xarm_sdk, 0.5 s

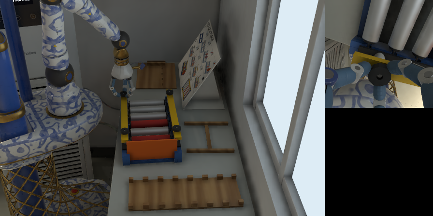R 303 -65 116, 0 0 -100, -61 -79 0, 26, tips 0 -21 146, 19 10 146, -17 11 145. Base. Camera -302 -1437 1071, 41 71 -57, 87 -50 0
arm.set_servo_cartesian([302.9, -65.1, 116.2, -180.0, 0.3, -37.7])
arm.set_gripper_position(154)
arm.move_thumb(0.0, -20.7, 145.6)
arm.move_index(18.9, 10.1, 145.9)
arm.move_middle(-17.3, 11.0, 145.4)
base.move(0.0, 0.0, 0.0)

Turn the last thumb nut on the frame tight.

arm.set_servo_cartesian([302.7, -65.0, 117.1, -180.0, 0.2, -18.8])
arm.set_gripper_position(181)
arm.move_thumb(0.0, -23.5, 145.7)
arm.move_index(21.6, 11.1, 146.1)
arm.move_middle(-18.8, 11.9, 145.6)
